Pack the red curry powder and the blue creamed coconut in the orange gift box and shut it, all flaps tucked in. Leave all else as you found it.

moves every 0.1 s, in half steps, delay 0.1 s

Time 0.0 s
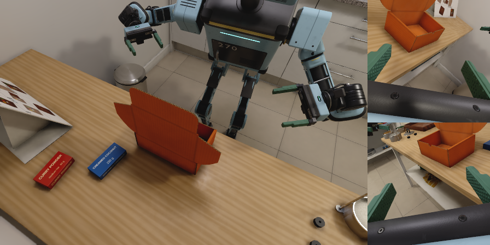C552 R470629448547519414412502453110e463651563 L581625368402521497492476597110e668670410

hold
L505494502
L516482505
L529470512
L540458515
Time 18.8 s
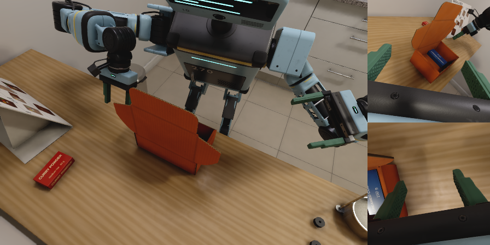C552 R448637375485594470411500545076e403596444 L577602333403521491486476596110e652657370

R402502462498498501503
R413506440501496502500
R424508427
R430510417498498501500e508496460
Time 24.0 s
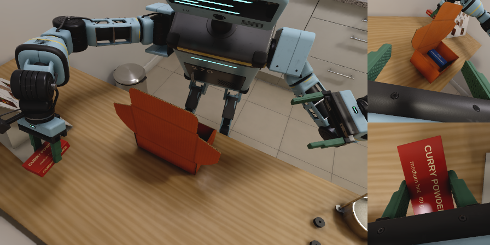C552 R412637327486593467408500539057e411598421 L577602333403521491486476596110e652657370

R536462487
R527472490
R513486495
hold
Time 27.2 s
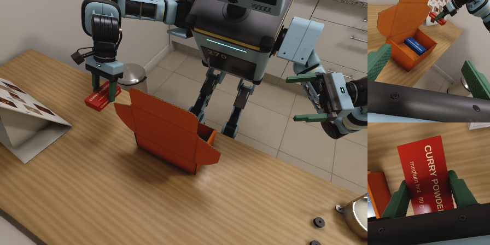C552 R442633382483593469413500549057e429594471 L577602355403521507502476597110e657657378

R597516511502494499500e510488481
R600512496
R600508478
R592506464
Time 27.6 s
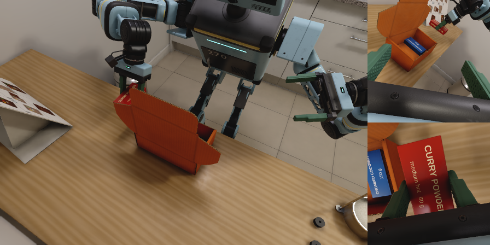C552 R464636383484594469411500546057e431593467 L577602355403521507502476597110e657657378

R587506455500502500500
R586504449e553484426
R584504446
R585504443497502499500
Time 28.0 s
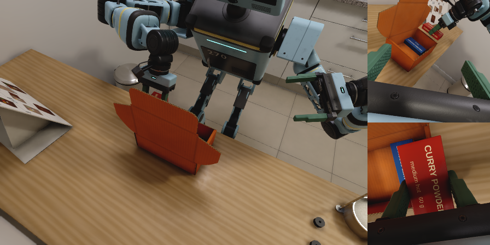C552 R483637373483594469412500547057e441590451 L577602355403521507502476597110e657657378

R581506440
R576506439500502500500
R565504444
R557504454
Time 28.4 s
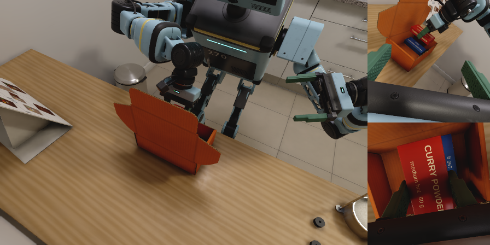C552 R501638359483594470412500548057e456590435 L577602355403521507502476597110e657657378

R542502464
R530502475
R516500487
R504500495
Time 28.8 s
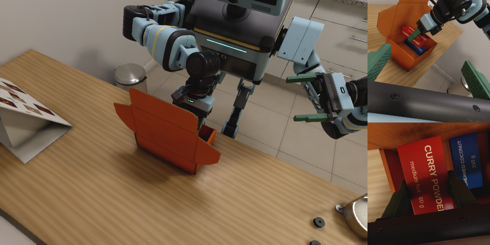C552 R509639352483594469412500548057e467591428 L577602355403521507502476597110e657657378

hold
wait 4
R497500499
hold
hold
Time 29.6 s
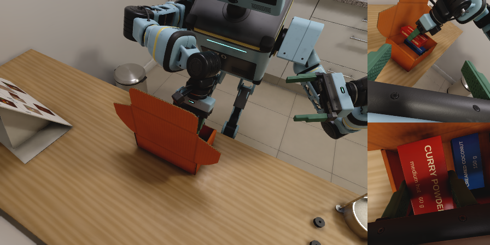C552 R509639352483594469412500548057e467591427 L577602355403521507502476597110e657657378

hold
R503512501
R504528503
R504546503
R502558499e497522495
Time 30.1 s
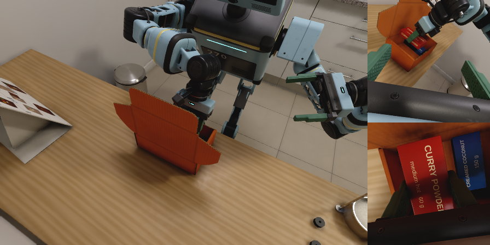C552 R509642352483594469412500548057e467592427 L577602355403521507502476597110e657657378

R498566496e497526495
R498564496
R498556496
R499542498
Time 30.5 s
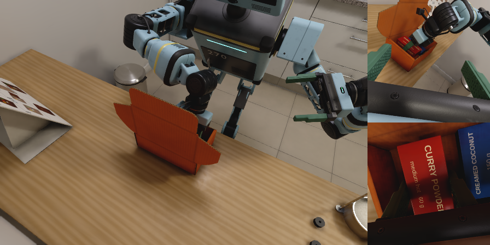C552 R509656352483594469412500548057e466598426 L577602355403521507502476597110e657657378

R500534500
R500526500500502500511
R500516500
hold
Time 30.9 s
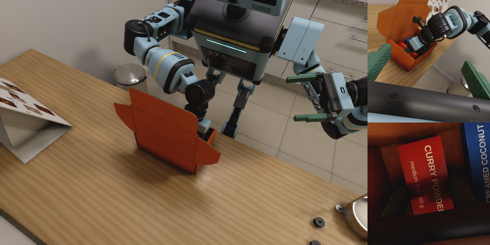C552 R509664352483594469413500549067e466603425 L577602355403521507502476597110e657657378

hold
hold
hold
R500484500 L486496496497502495496
R501466502 L473490492494506489488
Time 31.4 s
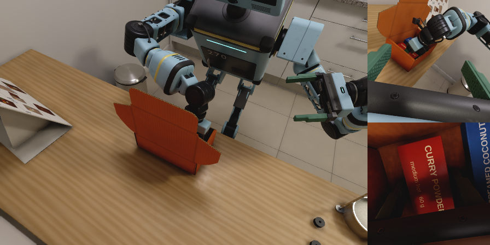C552 R509664352483594469413500549068e466603425 L577602355403522508502477597108e657657378

R501448502 L459482488490510485500
R502436504 L448480483488512482490
R500418504 L438478477485514476500
R493410508500496500500 L436480473484516475491
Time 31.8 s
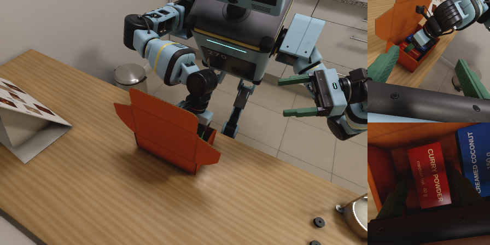C552 R509652352483594469413500549068e466598426 L567598352407535513508484598088e653646369

R472414515497486499500 L438486470482516475500
R450426520495476498496e447466545 L440494464482518475491
R433436527495468498500 L442504461483518473500
R427442528495464498496 L445514457484518475491
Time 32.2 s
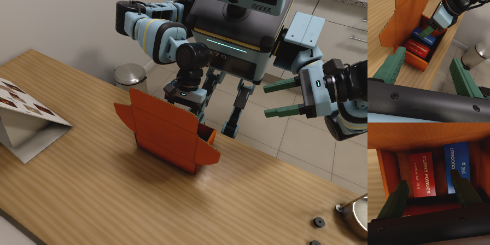C552 R502634356488593465407502537064e460589432 L553596344418554520520494598070e637631358

R426444526496464497500 L446530450487520475500e436448482
R426446526496466497500 L449544443487520475492e446448488
R425446525495466498500 L452554440487520475500e449448493
R425448522495466498496 L454558441488520477494e444452496
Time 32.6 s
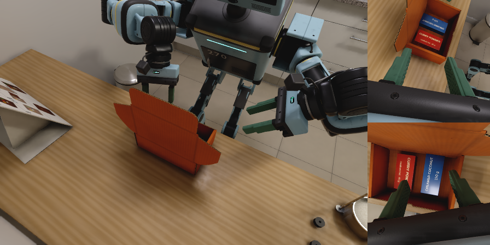C552 R485621362500592460401504510062e446588446 L542603333434571525534499594053e623619354

R432458516495466498500 L461556444489516479500e442464502
R438466511495466498500 L470550453491514482497
R445474507495466498500 L477538465492510486500
R450482504495466498496 L482528475494506492500
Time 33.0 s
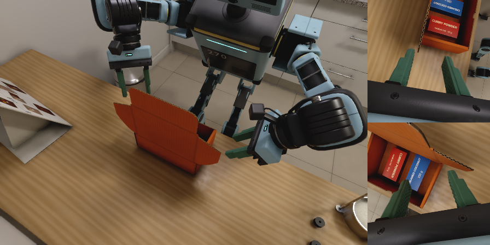C552 R470612365512590457401505484058e438590456 L534615322449582527546499589044e610610354

R454488502495464498500 L491516487495504496500
R457494500496464500500 L498506496499500498500
R462500498495464498500
R470504498495464498496
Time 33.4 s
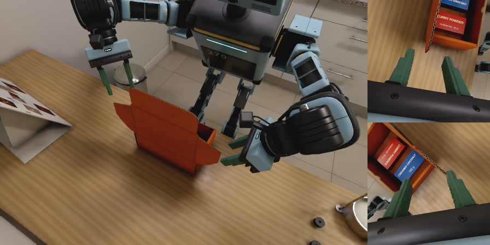C552 R460610365524588459410505458054e435593458 L532617320452584526548500588044e605608355

R474510498494466501500
R478512498494466501500
R481514499495464498500
R481518499495464498496
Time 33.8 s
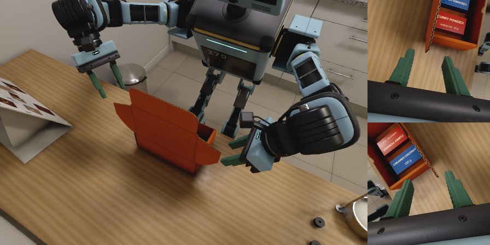C552 R455612365536586463424504435050e435597456 L532617320452584526547500588044e605608355

R483520498495466498500
R483520498496466500500
R486516499496470500500
R490512499496476500500
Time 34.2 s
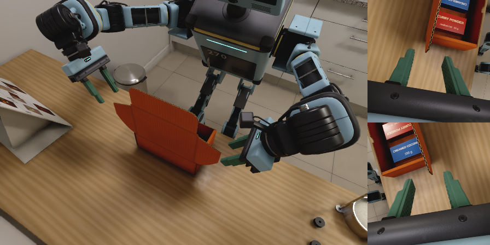C552 R451616365545584471444501417046e437599452 L532617320452584526547500588044e605608355

R493508499498486501500
hold
R500500500500500500500
hold
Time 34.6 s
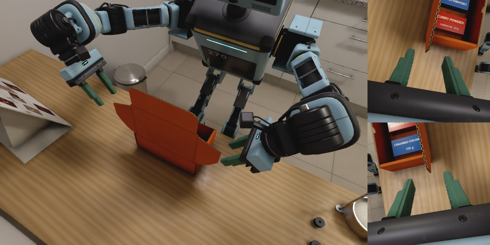C552 R450617365548584474452500413046e439600449 L532617320452584526547500588044e605608355

R500502500 L500502500
R504514495 L494512501
R509526491498502501500 L488526502498500501500
R516538487 L480536509
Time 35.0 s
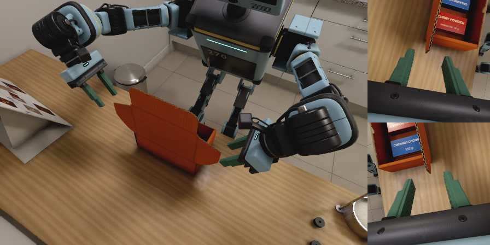C552 R450619364548584473451500413046e439601449 L532619320452584526547500588044e605609355

R519542485 L478540510
R522538486 L478538510
R518532488 L481530508
R509518495 L491516505
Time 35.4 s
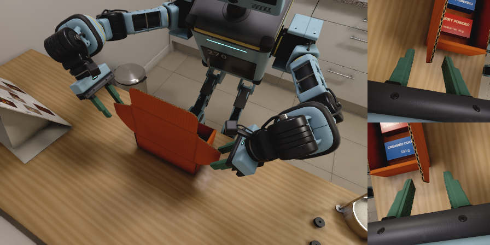C552 R455628361547584473451500413046e438605449 L527628322452584525548501588044e605615354

hold
R500500500
R502498499500500500460 L500498500500500500460
R500500500500500500460 L500500500500500500460
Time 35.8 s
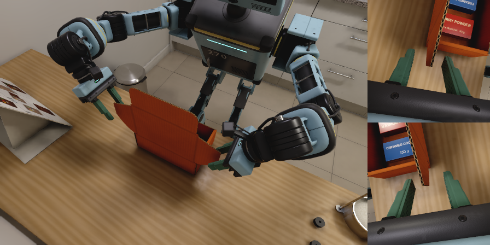C552 R455629361547584473451500413046e438607449 L526629322452584525547501588044e605616354

R500500500500500500460 L500500500500500500461
R500500500500500500473 L500500500
hold
hold
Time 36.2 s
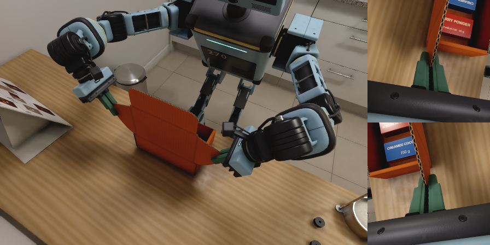C552 R455629361547584473451500413003e438607449 L526629322452584525547501588003e605616354

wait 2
R502500504500510500500 L501500506500490500500
R506500508498522501500e477498533 L503500510500478500500
R508500511498530501500 L504500516500472500500
R511500512500534500500 L505500518500466500500
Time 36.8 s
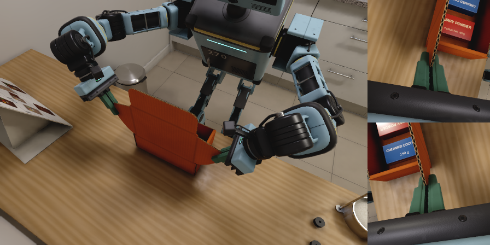C552 R456629362545584469444499417002e436607453 L527629323450584521540501592002e608618354

R514500513500536500500 L503500519500464500500
R516500512500538500500 L503500519502464499500
R515500510502536499500 L501500518502464499500
R515500510502536499500 L499500519500462500500
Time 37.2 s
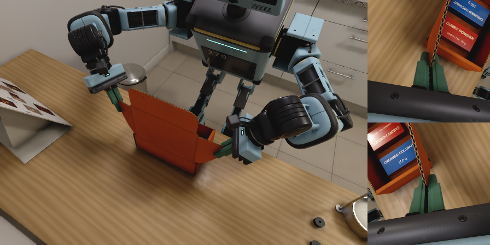C552 R458629364535583457423499436002e431607461 L528629327446584507514501599002e617622354

R516500509500538500500 L499500519500462500500
R516500509500538500500 L496500518502464499500
R517500507500536500500 L496502518502464499500
R516500505500536500500 L496502518500462500500
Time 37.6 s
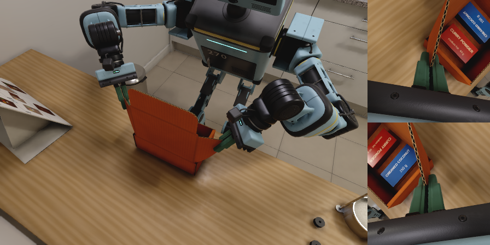C552 R462629367522583449408499460002e429605466 L528629331446583491486501599002e621623354

R517500502500538500500 L493502517500462500500
R517500502502538499500e508476494 L492500515502464499500
R517500502502536499500e509474488 L492502515502464499500
R519500501500536500500e511482483 L492502515502464499500
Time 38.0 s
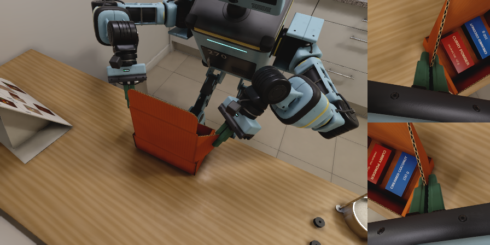C552 R466629368507583445401500487002e429602466 L527629335450583476458501591002e620622354

R518500499500538500500 L490502515500464500500
R517500498502538499500 L489502513502464499500
R517500498502538499500 L486502512502462499500
R517500498500536500500 L487502514500464500500
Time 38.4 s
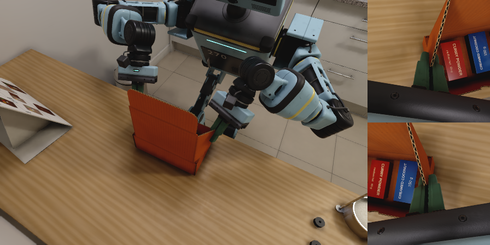C552 R470629368491583445401500515002e432598461 L524629338458583463435500576002e614621354

R517502498496536502500 L488504516496464502500
R518506499491536505500 L490508515492466506500e480482501
R520510503485534506500 L491510516489468508500e487484500
R517512507483528507500 L495514516485472510500e491488500
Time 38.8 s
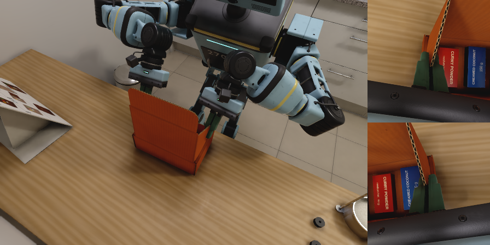C552 R474630367475581446409500541002e437595455 L522629342468581450416501555002e608618354

R515516508478522510500 L499518519478478514500e500490500
R513520511473516512500 L503522519475484518500e511490499
R510522515470510516500 L507526517472490520500e521482498
R509524516471504518500 L510528515471496518500e520484499
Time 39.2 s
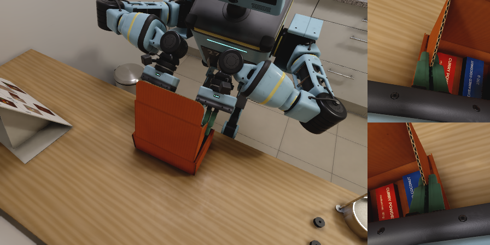C552 R478633369461568438417503556002e438596451 L521633346469568433409498541002e607615354

R506526515471500518500 L511528512470500516500e520492499
R503530514471498518500 L510530510469502514500e509490500
R500528513475494520500 L511530508470506512500e507480501
R499526512478492523500e495518496 L512528505470510507500e510474501
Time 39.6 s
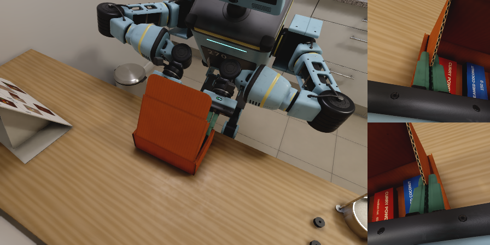C552 R479639372453545424416505554002e438601451 L523638349461545420409496542002e611612354

R499518507484492517500e510472490 L509522504477510503500e490432507
R503516505489494513500e536418478 L506518506483508502500e463384520
R500510504494496510500e548404474 L508514502489504501500e458390527
R499502503498498505500e530442488 Le476444515
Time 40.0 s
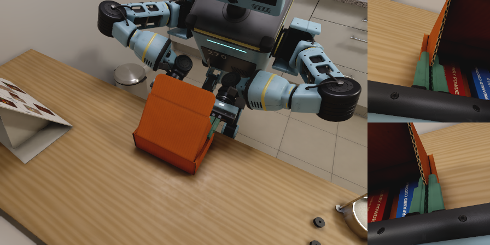C552 R479644374454526415412501548002e441596449 L525643350453525416413500549002e608597356

R498500501e510482497 L504504498
hold
hold
R497500499500502500524
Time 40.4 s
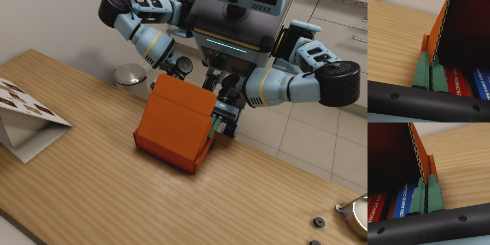C552 R479644375455524414412499547002e445588447 L525643350452524415413501549002e605590358

hold
hold
hold
R501500502506500499500
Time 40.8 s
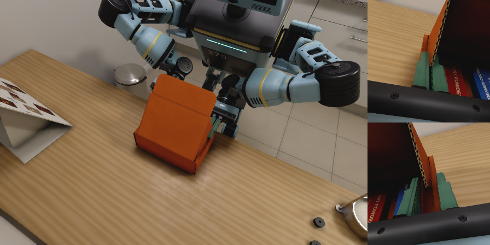C552 R479644375454524415412499547026e444588447 L525643350452523415413501550002e605590358

R506498506514500492500
R507496510521500489500
R508494511528500485500
R510492515532500483500e483484532
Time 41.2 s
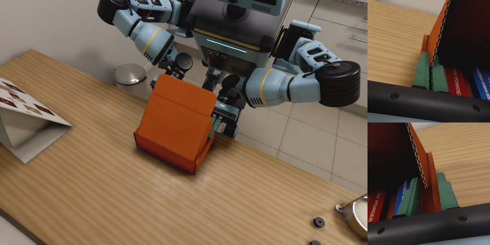C552 R480644376455534417412499547026e443586450 L525643350452523415413501550002e605590358

R509490518533500482500e480494531
R509482518533494485500e482490535
R510466519527486495500e480496535
R511450521523478506500e478504535
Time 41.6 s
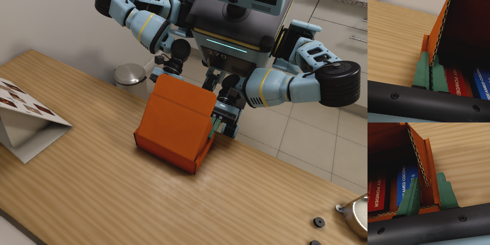C552 R482641380462559428411499546026e440583457 L525643350452523415413501550002e605590358

R510442522522472511500e478508535
R510436522520470512500e482508530
R508436523520470512500e488504525
R509436520520470512500e493496520
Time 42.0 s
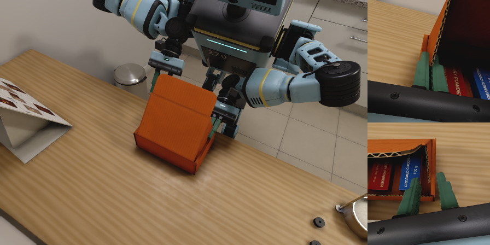C552 R484629385472568433404487527026e435584464 L525643350452523415413501550002e605590358

R509436520520470512500e498494513
R510440515520470512500e503488505
R512446505518470513500e507492492
R514452492518470513507e511496478
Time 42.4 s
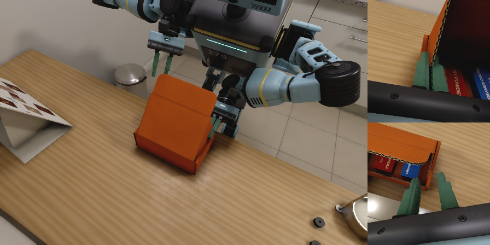C552 R486615389480576438403476501026e434583468 L525643350452523415413501550002e605590358

R516462483520470512500e520490469
R517468473520470512511
R518474461520470512500
R520482453520472512510
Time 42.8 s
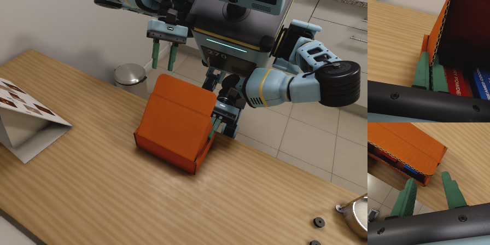C552 R489605386487583446408469475044e438581461 L525643350452523415413501550002e605590358

R521488446518472513500
R521490441518470513510
R519494447518470513500
R517496452518470513506
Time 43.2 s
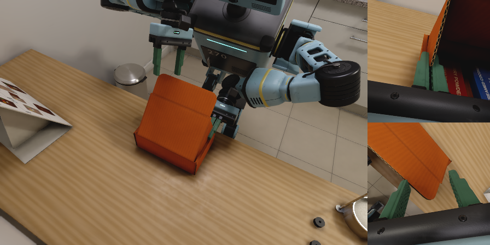C552 R494602374489590457420467450064e448578450 L525643350452523415413501550002e605590358

R515498456518470513500
R514502463519470510500
R510508476519470510500
R507512487517472511500
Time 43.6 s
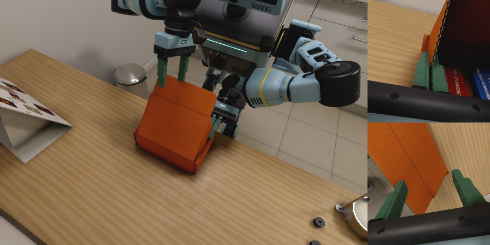C552 R497602365490594469437470429070e459577440 L525643350452523415413501550002e605590358

R503512494515476510500
R501510497509484509500
hold
hold
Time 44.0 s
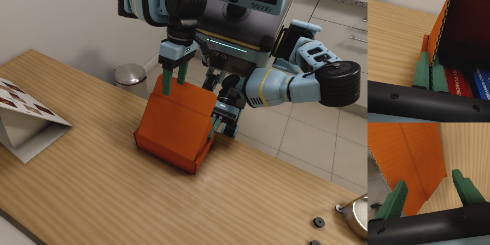C552 R498604363488597477453474416070e464577436 L525643350452523415413501550002e605590358

R500500500500500500500
hold
R499506503
R498516505
R499526510498498501500
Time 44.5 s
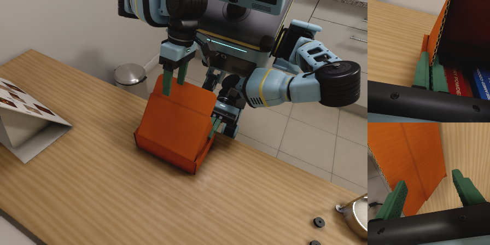C552 R498605363487597477453474415070e463577436 L525643350452523415413501550002e605590358

R506530520496498502500
R512530523495500503500
R511536521495500503500
R509542516495500503500
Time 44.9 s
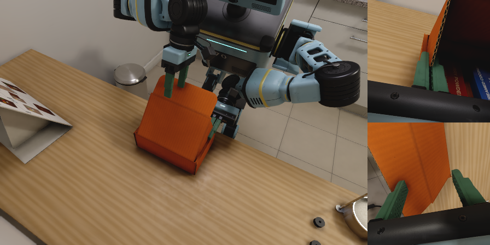C552 R499610367486596474454471416069e459580438 L525644350452523415413501550002e605590358

R505546509495500503500
R501548502494500506500
R497548495494500506500
R492544486495500503500
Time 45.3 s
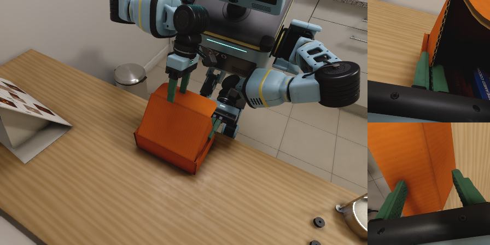C552 R501619369484594470455466418070e455584439 L525644350452524415413501550002e605591358

R488542477495500503500
R482538471495500503496e498512496
R480532467e500512496
R482526471494500506477
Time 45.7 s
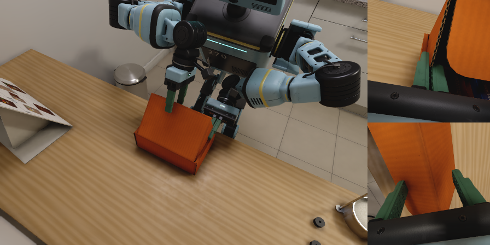C552 R498627365482592466456462419070e454587438 L525644350452524416413501550002e606591358

R488518477487500509500
R491508484486500508500
hold
R497502495496500502500
